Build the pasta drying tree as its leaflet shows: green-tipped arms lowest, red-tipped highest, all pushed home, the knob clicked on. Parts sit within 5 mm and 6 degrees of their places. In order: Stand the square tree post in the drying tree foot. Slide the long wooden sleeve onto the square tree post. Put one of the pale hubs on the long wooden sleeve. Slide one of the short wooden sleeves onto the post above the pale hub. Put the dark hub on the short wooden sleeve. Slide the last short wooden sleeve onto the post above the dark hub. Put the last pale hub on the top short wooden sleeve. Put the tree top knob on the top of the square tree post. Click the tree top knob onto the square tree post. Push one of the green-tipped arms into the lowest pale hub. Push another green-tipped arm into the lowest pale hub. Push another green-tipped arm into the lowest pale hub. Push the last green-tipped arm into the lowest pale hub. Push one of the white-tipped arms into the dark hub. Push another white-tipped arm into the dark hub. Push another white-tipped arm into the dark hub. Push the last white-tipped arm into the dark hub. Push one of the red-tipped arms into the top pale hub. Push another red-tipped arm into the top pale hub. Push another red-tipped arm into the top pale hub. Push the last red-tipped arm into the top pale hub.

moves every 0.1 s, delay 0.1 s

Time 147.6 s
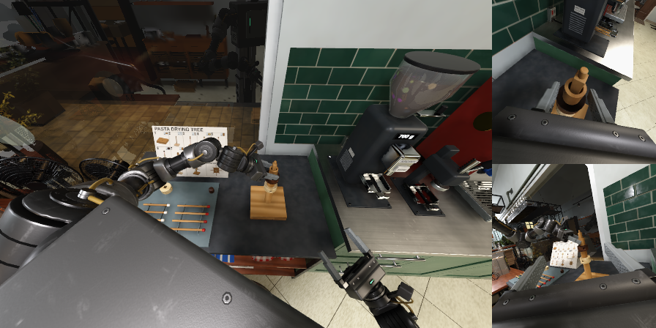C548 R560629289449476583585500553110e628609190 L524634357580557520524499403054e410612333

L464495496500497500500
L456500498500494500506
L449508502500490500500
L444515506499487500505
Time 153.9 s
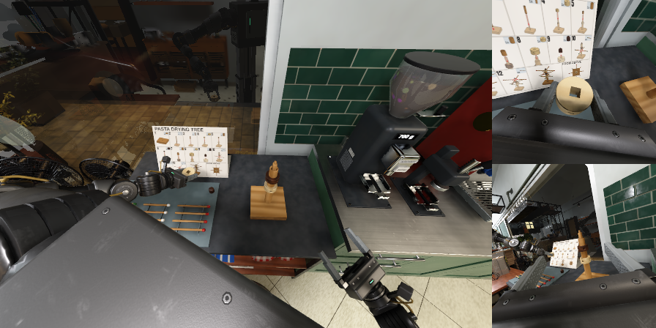C548 R560629289449476583585500553110e629609190 L428657375540558571587500451059e355584295

L557465492499519500500
L557464492499519500500
L557464492499519499500
L556464492500519499500
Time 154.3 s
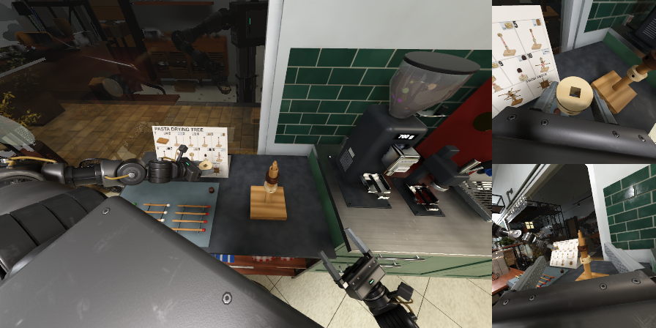C548 R560629289449476583585500553110e629609190 L455641371560558556569499427059e358579306

L557464491500519499500
L557465491499519500500
L557464491499519500500
L557463492499519500500
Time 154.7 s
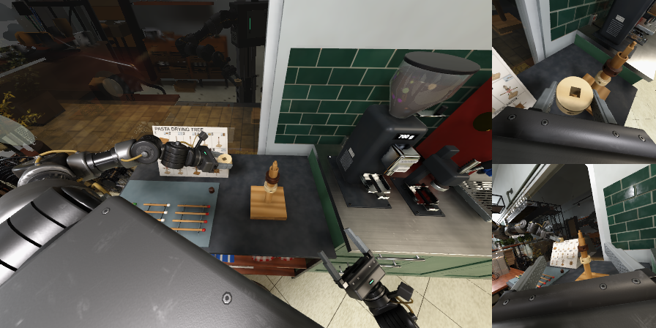C548 R560629289449476583585500553110e629609190 L478626367573557538547499412059e367586317

L557464491500519500500
L556466491500519500500
L555471490500518500500
L553478489500516500500
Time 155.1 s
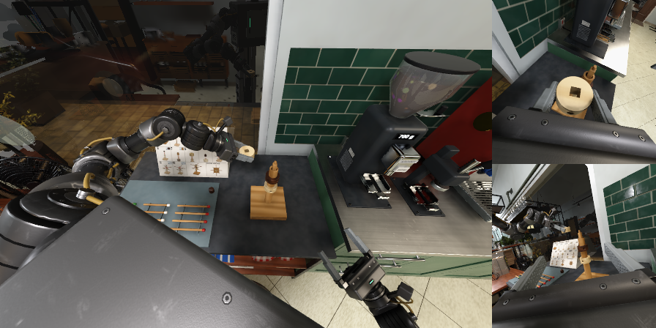C548 R560629289449476583585500553110e629609190 L498614364579558520525499403059e387592334

L549487488500514500500
L541497489500511500500
L534504491501509500500
L524507493501506500500
